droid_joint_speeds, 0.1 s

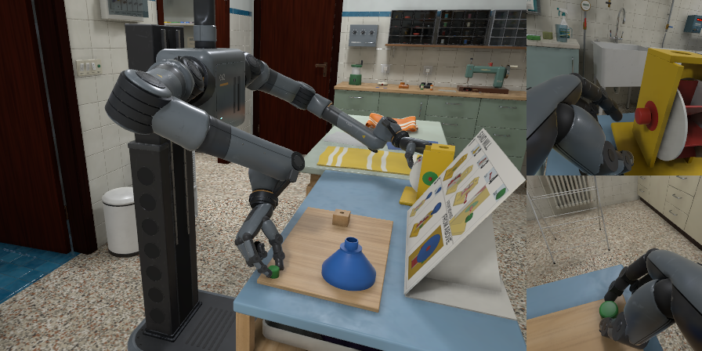R joints 37 89 -66 127 -140 99 16, 384 -411 25, 56 -29 -78, -57 -81 -10, 8, tips 16 29 123, 25 63 124, 6 44 70, -13 40 62. L joints 42 60 -62 65 -9 26 127, 710 254 78, 17 -73 -66, -97 0 -25, 24, tips 17 -18 123, 26 -74 125, 6 -44 75, -13 -40 66. Torso joints 619. Base. Camera 573 -1086 469, -28 90 -33, 95 30 2

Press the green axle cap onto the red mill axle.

[0.01, 0.02, 0.01, 0.02, 0.02, 0.01, -0.01, 1.00, 0.000, 0.000, 0.000, 0.000, 0.000, 0.000, 0.000, 0.001, -0.019, 0.000, 0.000, -0.019, 0.00, 0.00, 0.00, 0.00, 0.00, 0.00, 0.00, 0.75, 0.000, 0.000, 0.000, 0.000, 0.000, 0.000, 0.000, 0.000, 0.000, 0.000, 0.000, 0.000, 0.000, 0.000, 0.000, 0.00]
